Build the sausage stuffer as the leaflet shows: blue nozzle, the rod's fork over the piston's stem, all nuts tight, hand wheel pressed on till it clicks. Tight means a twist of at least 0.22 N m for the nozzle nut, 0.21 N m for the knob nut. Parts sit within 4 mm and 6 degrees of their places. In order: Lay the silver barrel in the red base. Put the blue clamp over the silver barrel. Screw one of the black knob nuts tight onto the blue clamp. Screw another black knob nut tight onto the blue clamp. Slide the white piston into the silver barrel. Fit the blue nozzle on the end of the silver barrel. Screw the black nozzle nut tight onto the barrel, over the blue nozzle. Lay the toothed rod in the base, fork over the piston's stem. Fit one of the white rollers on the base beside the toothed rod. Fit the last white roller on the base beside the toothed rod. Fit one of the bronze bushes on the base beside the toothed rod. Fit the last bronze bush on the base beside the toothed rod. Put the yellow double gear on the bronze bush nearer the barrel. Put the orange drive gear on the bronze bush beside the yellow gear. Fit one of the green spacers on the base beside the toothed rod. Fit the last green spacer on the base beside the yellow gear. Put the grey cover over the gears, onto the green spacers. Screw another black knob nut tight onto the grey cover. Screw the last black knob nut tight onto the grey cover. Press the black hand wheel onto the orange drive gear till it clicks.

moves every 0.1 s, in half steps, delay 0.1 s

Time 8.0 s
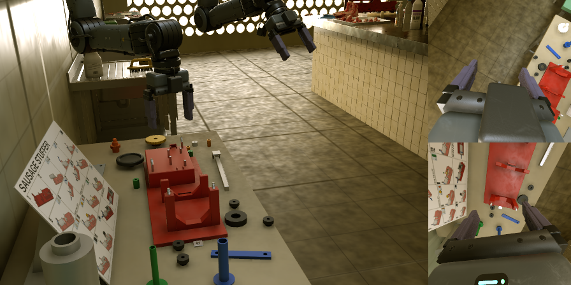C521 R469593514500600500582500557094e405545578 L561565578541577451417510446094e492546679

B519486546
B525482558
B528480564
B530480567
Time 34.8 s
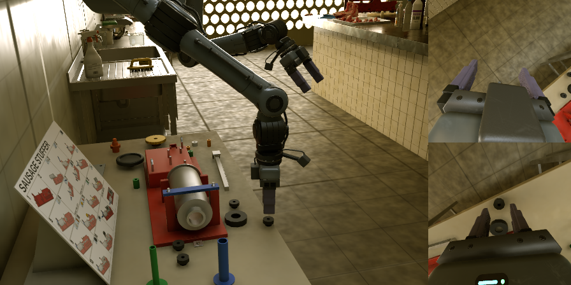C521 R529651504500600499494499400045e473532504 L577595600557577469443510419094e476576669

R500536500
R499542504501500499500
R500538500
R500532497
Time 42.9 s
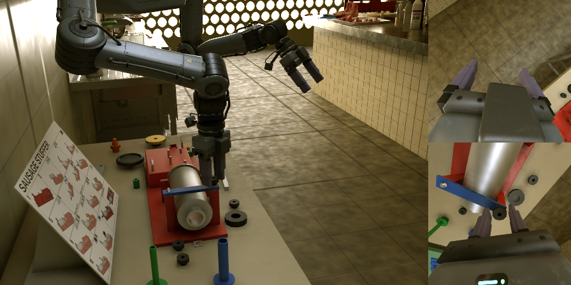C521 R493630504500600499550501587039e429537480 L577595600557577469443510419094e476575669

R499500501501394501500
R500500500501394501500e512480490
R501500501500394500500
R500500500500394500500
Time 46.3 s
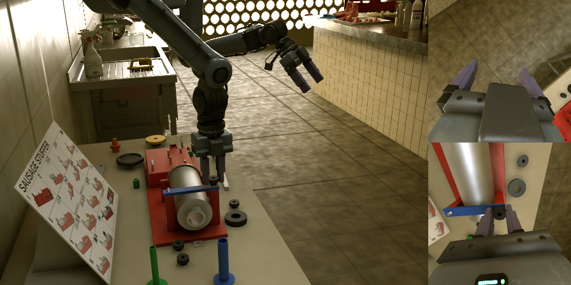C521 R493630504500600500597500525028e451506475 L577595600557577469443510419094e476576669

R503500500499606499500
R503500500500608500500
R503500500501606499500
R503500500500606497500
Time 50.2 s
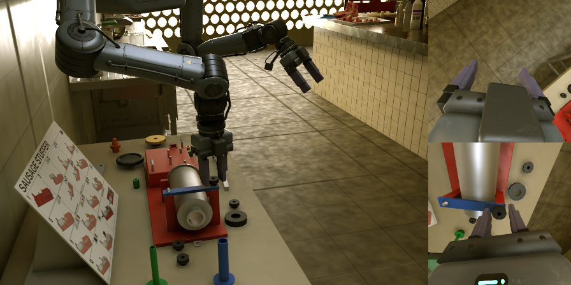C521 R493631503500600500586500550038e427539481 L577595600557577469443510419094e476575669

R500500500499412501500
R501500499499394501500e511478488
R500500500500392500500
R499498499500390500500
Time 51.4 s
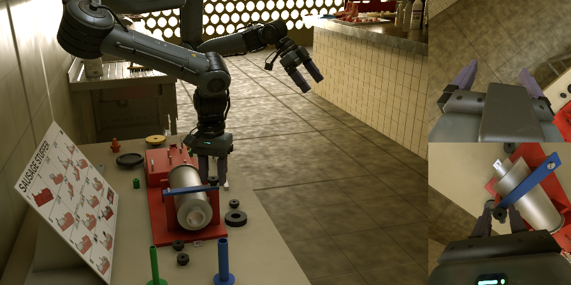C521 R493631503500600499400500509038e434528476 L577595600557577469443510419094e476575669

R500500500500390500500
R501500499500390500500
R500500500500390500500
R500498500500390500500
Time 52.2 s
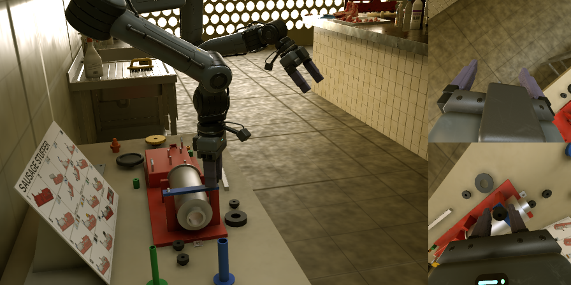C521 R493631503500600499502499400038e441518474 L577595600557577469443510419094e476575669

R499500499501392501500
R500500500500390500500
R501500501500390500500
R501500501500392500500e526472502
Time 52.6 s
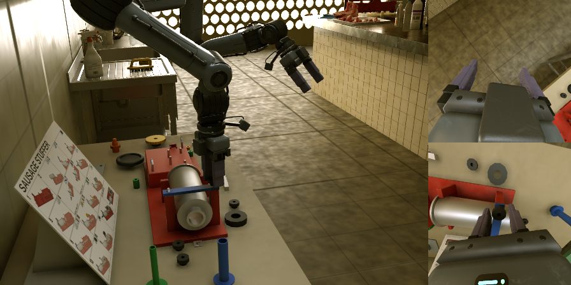C521 R493631504500600500568500427038e445514474 L577595600557577469443510419094e476575669

R500500497500392500477
R499498499500390500500
R500498500499398501500
R501500501499438501500
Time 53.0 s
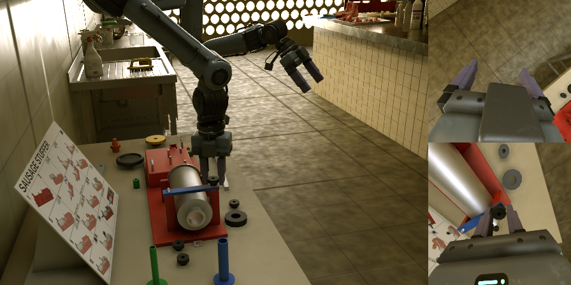C521 R493631503500600499600500505028e450508475 L577595599557577469443510419094e476576669

R501500501500486500500
R501500501501544499500
R501500501500590500500
R503500500500608500500
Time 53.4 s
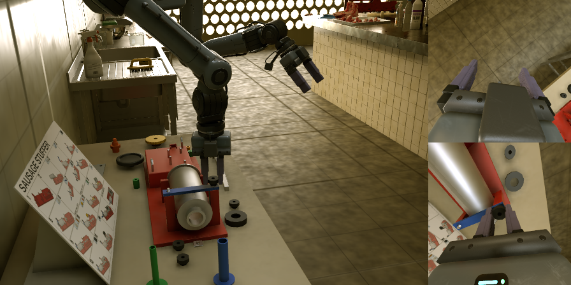C521 R493631503500600499593500464027e448510474 L577595600557577469443510419094e476576669

R503500500501610499500
R503500500501610499500
R503500500500610497500e482520499
R503500500500610497500
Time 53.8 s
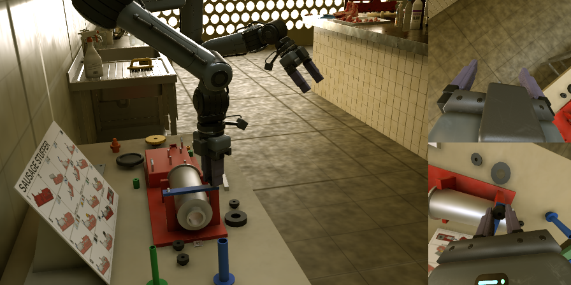C521 R493631503499600499545500411027e443515474 L577595600557577469443510419094e476576669

R504500498500610497500
R504500498499610499500
R504500498499610499500
R504500498499610499500
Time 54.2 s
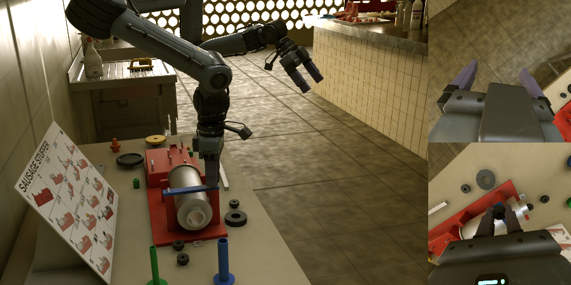C521 R493631504499600500454500411027e439520474 L577595600556577469443510419094e476575669

R504500498497610497500e486518503
R503500497497608497500
R503500497499608499500
R503500497499610499500
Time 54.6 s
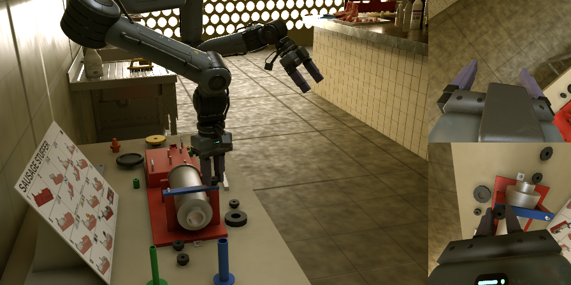C521 R493631504500600500407500464027e436525475 L577595600557577469443510419094e476575669

R503498497499610499500
R503498497499610499500e490516505
R503498497499610499500
R503498497499610499500
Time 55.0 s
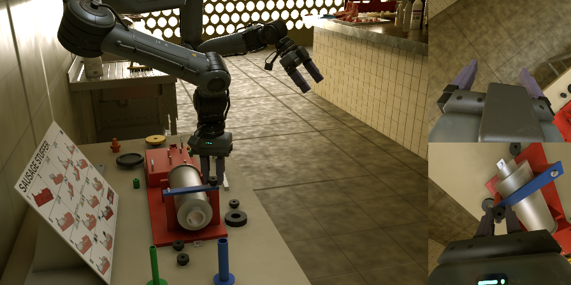C521 R493631504500600500416500555027e433529476 L577595600557577469443510419094e476575669

R501498496499610499500
R500498497499608499500
R500498497499608499500e492514506
R500498497500610500500
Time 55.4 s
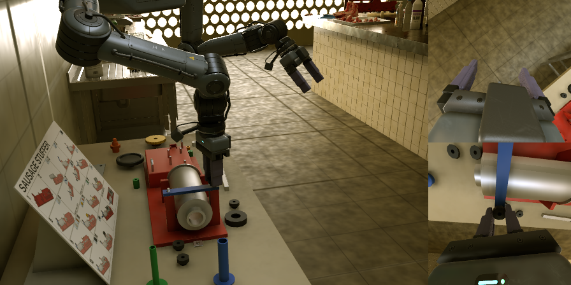C521 R493631504500600500474500597027e430533478 L577595600557577469443510419094e476575669

R501498499500610500500
R501498499499610499500
R501498499499610499512
R500498500500608500500e493512507
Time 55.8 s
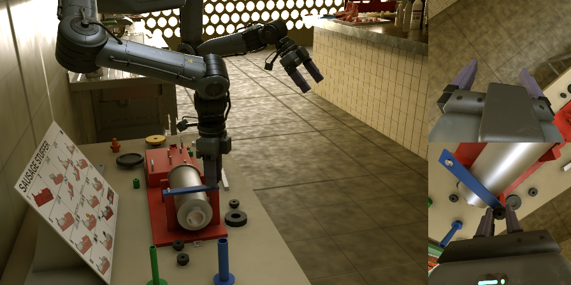C521 R493631503500600500563500577027e428538480 L577595600557577469443510419094e476575669

R500498500499602499500
R500498500499564499500
hold
hold
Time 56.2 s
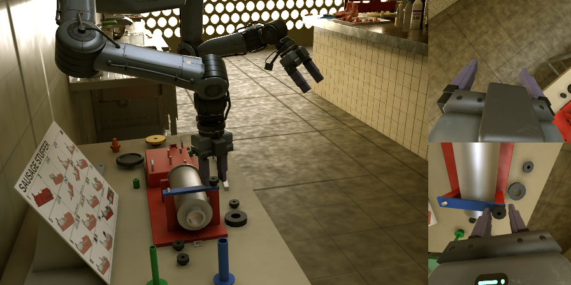C521 R493631503500600499588500548039e427539481 L577595600557577469443510419094e476575669

hold
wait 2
R500500500501500501500
R500502500501494501500
R500502500501454501500
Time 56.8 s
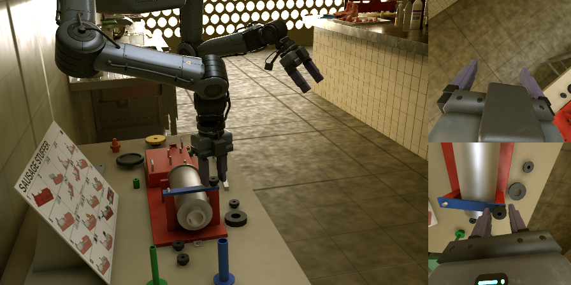C521 R493631503500600500587500549039e427539481 L577595600557577469443510419094e476575669

R500500500500412500500
R500498500501394499500
R500500500500390500500e510478487
R500500500500390500500
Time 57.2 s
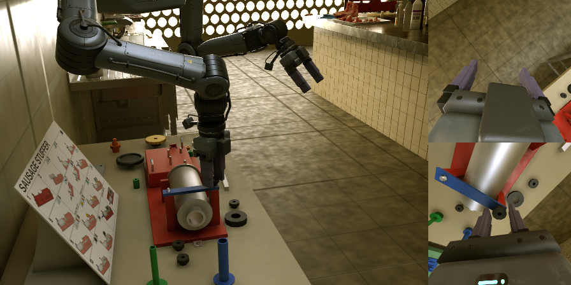C521 R493631503500600500540500592039e429536479 L577595600557577469443510419094e476575669

R500500500500392500500
R499500499500392500500
R500500500500390500500
R500500500500390500500
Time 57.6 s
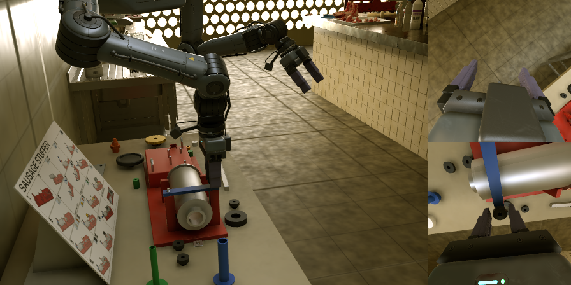C521 R493631503500600500449500586039e431532477 L577595600557577469443510419094e476575669

R500500500500390500500e514478491
R500498500500392500500
R500498500500392500500
R501500501501390501500
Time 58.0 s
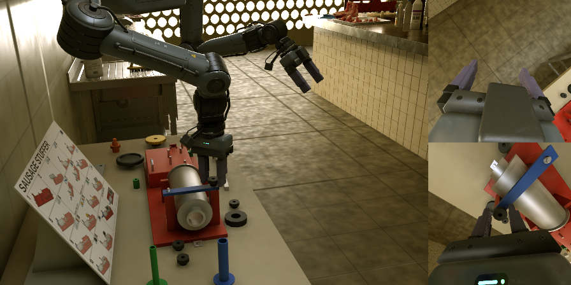C521 R493631503500600500405500530039e434528476 L577595600557577469443510419094e476576669

R500500500500390500500
R501500499501392499500e514476494
R499500499500392500500
R500500500500390500500
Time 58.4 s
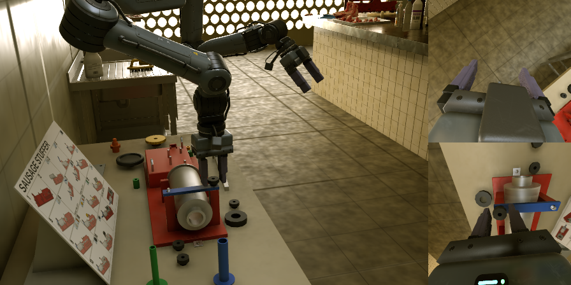C521 R493631503500600500420500441039e437523475 L577595599557577469443510419094e476575669

R500500503500390500500
R500500500500392500500
R501500499500392500500e520474497
R500500500501390499500
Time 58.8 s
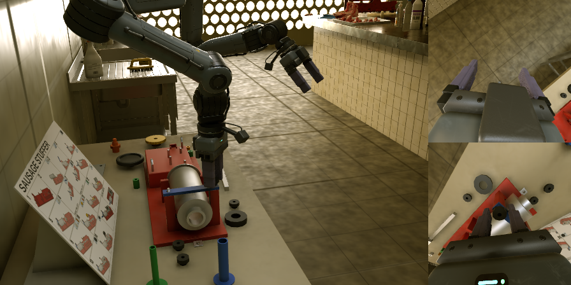C521 R493631503499600500480500402039e441519474 L577595600557577469443510419094e476575669

R500498500503390500500
R499500501500390500500
R501500501500390500500
R501500501500390500500
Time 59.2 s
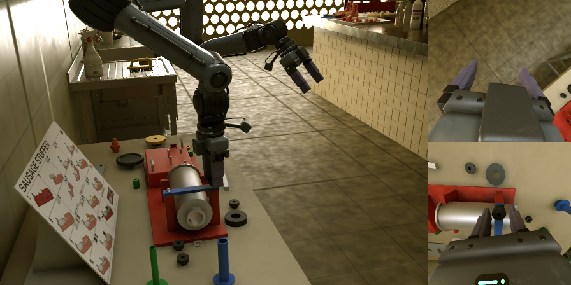C521 R493631504500600500560500420039e445514474 L577595600557577469443510419094e476575669

R500500497500392500477e523474502
R500500500500392500500
R500498500500398500500
R500500500500438500500
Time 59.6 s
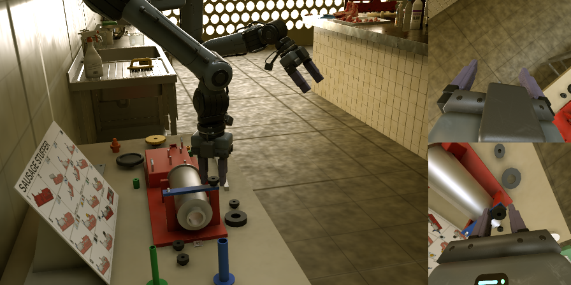C521 R493631503500600500600500499032e449508475 L577595600557577469443510419094e476576669

R500500500500488500500
R500500500500544500500
R500500500500588500500
R503500500500606500500e483520498
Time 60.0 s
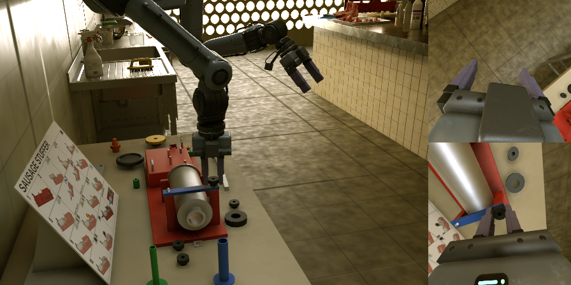C521 R493631503500600500599500484027e447510474 L577595600557577469443510419094e476576669

R503500500500610500500
R503500500500610500500
R503500500500610500500
R503500500500610500500
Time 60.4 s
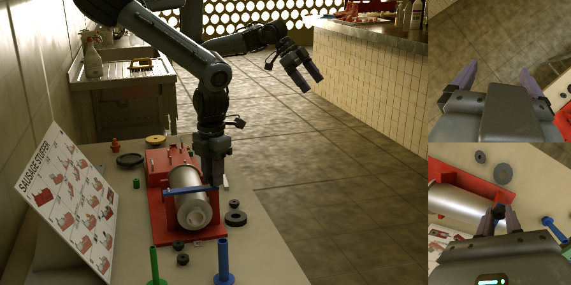C521 R493631503499600500545501411027e443515474 L577595600557577469443510419094e476575669

R503500500500610500500
R503500500500610500500
R501500499500610500500e487518502
R503500497500610500500
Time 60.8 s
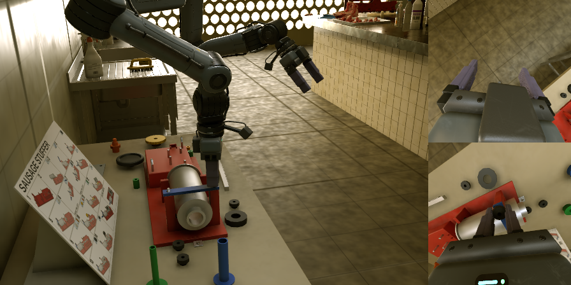C521 R493631504500600501473501404027e439520474 L577595600556577469443510419094e476576669

R503500497499608501500
R503500497499610501500
R503500497499610501500
R503500497499610501500
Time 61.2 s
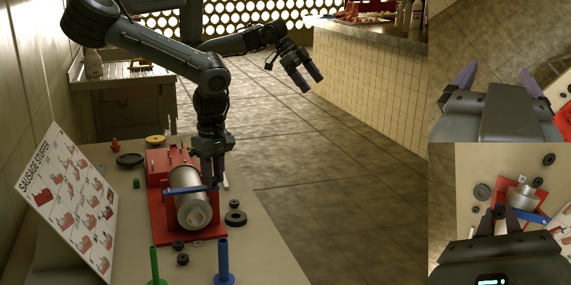C521 R493631504500600501406500465027e435525475 L577595600557577469443510419094e476576668

R503498497499610501500e492516506
R501498496499610501500
R500498497499608501500
R500498497499608501500
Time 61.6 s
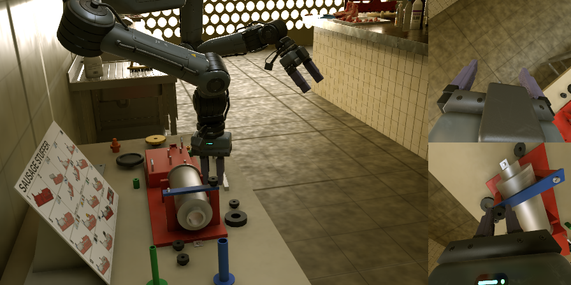C521 R493631504500600500411500546027e432530476 L577595600557577469443510419094e476575669

R500498497500610503500e495514506
R500498497500610503500
R500498497501610501500
R500498497500610500500
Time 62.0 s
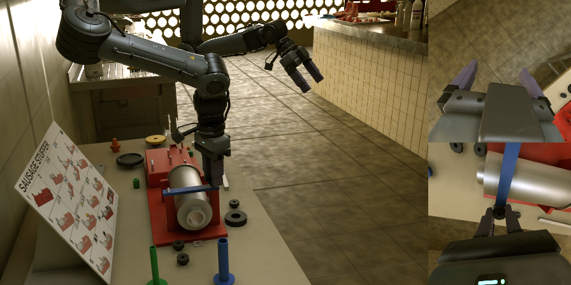C521 R493631504500600500465500594027e430534478 L577595600557577469443510419094e476575669

R500498497500608500500
R499498499500610500500
R499498499500610500512e495512506
R499498499500608500500
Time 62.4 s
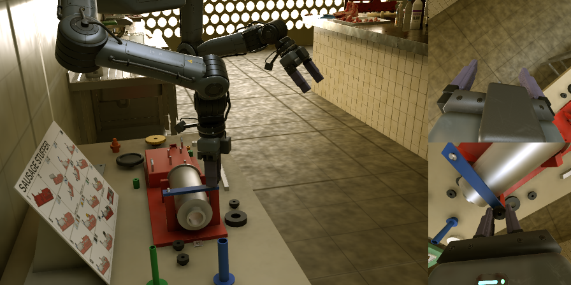C521 R493631503500600500555500583027e428537480 L577595600557577469443510419094e476576669

R500498500500602500500
R500498500500564500500
hold
hold
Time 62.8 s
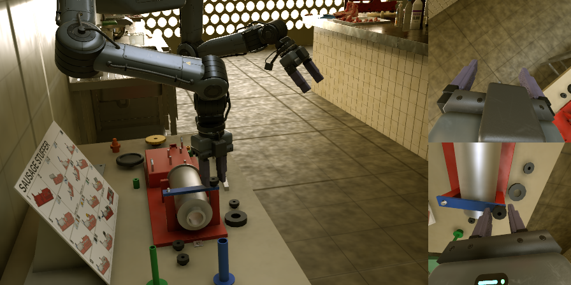C521 R493631503500600500588500547039e427540481 L577595599557577469443510419094e476576669

hold
hold
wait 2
R500502500501494501500
R500502500501454501500
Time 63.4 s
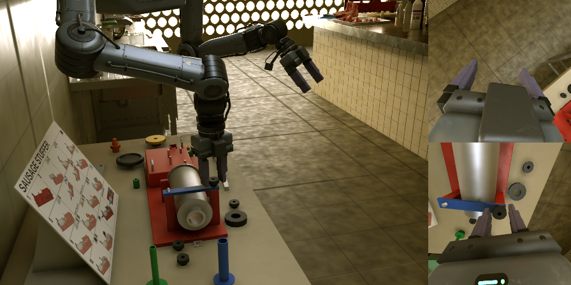C521 R493631503500600500587500548039e427540481 L577595600557577469443510419094e476576669

R500500500500412500500
R500498500499394499500
R500500500500390500500e511478488
R501500499500390500500
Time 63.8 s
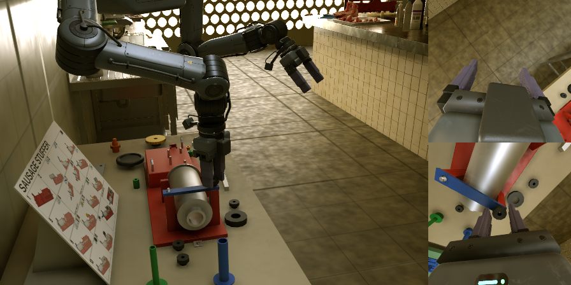C521 R493631504500600500540500592039e429536479 L577595600557577469443510419094e476576669

R501500499500392500500
R497500500500392500500
R500500500500390500500
R500500500500390500500e514478491
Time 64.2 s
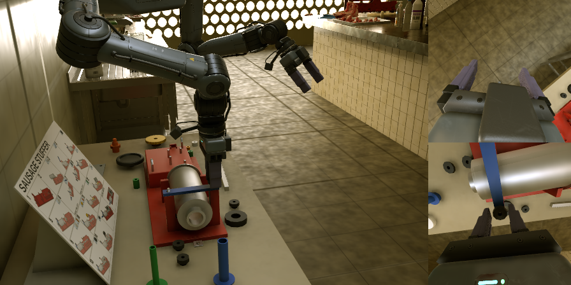C521 R493631503500600500459500591039e431533478 L577595600557577469443510419094e476576669

R500500500501390501500
R500498500500392500500
R500498500501392499500
R500500500500390500500
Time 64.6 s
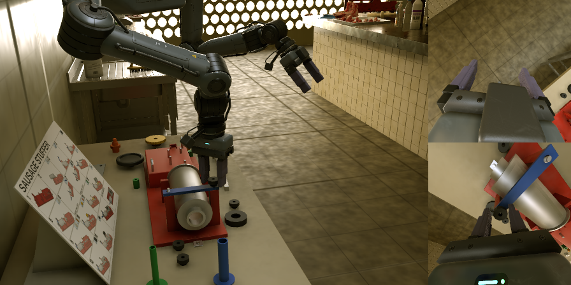C521 R493631503500600500402500521039e434528476 L577595600557577469443510419094e476576669

R500500500500390500500e518478495
R501500501500390500500
R501500499500390500500
R500500500500392500500
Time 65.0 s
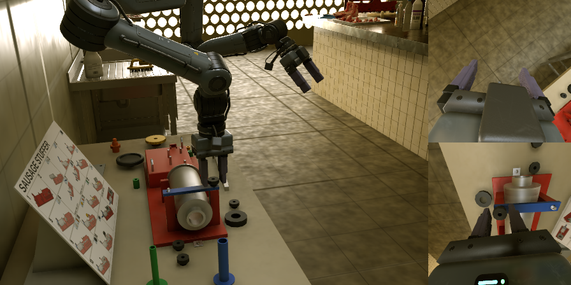C521 R493631503500600500414499449039e437524475 L577595600557577469443510419094e476575669

R500500500500392500500
R500500500501390499500e518472495
R500500500501390501500
R500498500500392500500
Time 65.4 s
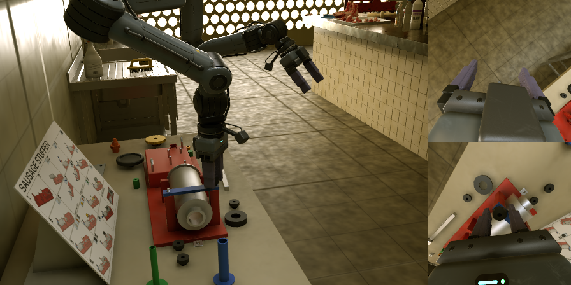C521 R493631503500600500480500402039e441518474 L577595600557577469443510419094e476575669

R500498500501392499500
R499500499500390500500
R500500500500390500500
R501500501500392500500
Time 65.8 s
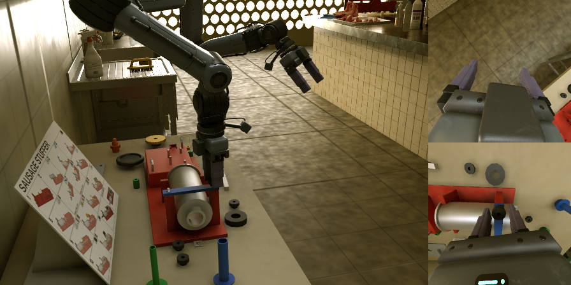C521 R493631503500600500567500426039e445514474 L577595600557577469443510419094e476575669

R500500500500392500477
R500500500500390500500
R500500500500398500500e526472505
R500500500501438501500
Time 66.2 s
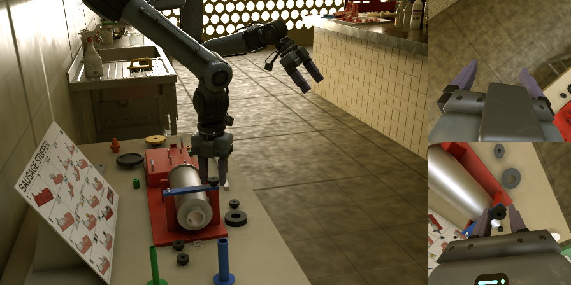C521 R493631503500600500600500498039e450508475 L577595600557577469443510419094e476575669

hold
R501500499500498500500
hold
hold
hold
